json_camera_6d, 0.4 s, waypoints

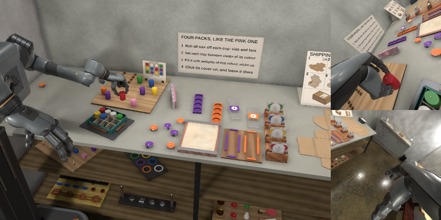R -309 97 850, 3 81 58, 98 9 -17, 96, tips 17 -13 122, 29 106 123, 6 107 125, -18 107 121. L -237 -97 1747, 15 77 62, -86 41 -31, 17, tips 16 -23 123, 25 -67 125, 6 -45 63, -14 -42 56. Base. Camera 1883, -3 -81 -58
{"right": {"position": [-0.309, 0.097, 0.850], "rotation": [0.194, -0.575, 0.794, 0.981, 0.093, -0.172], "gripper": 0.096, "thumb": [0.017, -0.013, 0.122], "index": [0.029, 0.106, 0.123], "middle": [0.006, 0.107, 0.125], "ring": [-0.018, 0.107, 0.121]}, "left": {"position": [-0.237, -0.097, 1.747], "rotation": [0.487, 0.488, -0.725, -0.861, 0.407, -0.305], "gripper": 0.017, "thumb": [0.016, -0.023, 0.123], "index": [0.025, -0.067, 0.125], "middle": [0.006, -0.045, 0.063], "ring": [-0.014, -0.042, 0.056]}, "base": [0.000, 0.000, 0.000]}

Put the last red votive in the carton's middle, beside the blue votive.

{"right": {"position": [-0.309, 0.097, 0.850], "rotation": [0.194, -0.576, 0.794, 0.981, 0.092, -0.173], "gripper": 0.096, "thumb": [0.017, -0.013, 0.122], "index": [0.029, 0.106, 0.124], "middle": [0.006, 0.107, 0.125], "ring": [-0.018, 0.107, 0.121]}, "left": {"position": [-0.307, -0.007, 1.697], "rotation": [0.383, 0.520, -0.764, -0.913, 0.340, -0.226], "gripper": 0.001, "thumb": [0.019, -0.034, 0.121], "index": [0.024, -0.057, 0.122], "middle": [0.006, -0.045, 0.063], "ring": [-0.013, -0.042, 0.056]}, "base": [0.000, 0.000, 0.000]}
